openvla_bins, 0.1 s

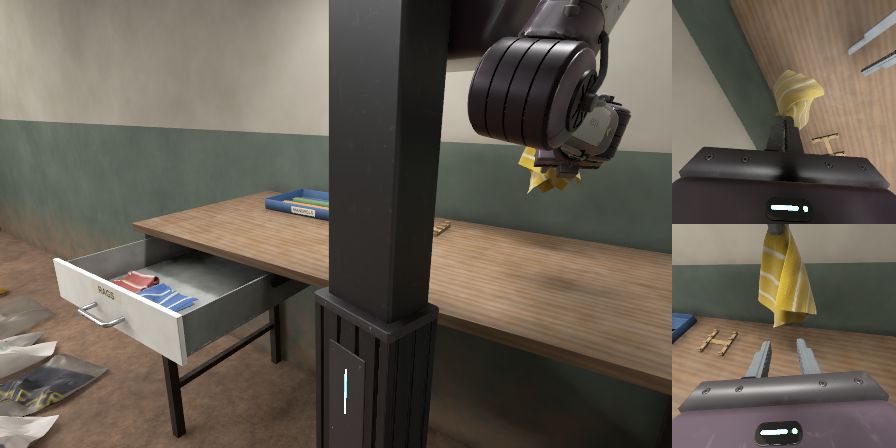R 472 -120 843, 29 16 94, 95 9 -31, 36. L 523 -269 938, 23 90 38, -87 36 -33, 3. Base. Camera 1202, 0 -96 -28

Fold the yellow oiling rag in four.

128 128 130 134 128 126 77 128 125 127 128 128 128 0 128 128 128
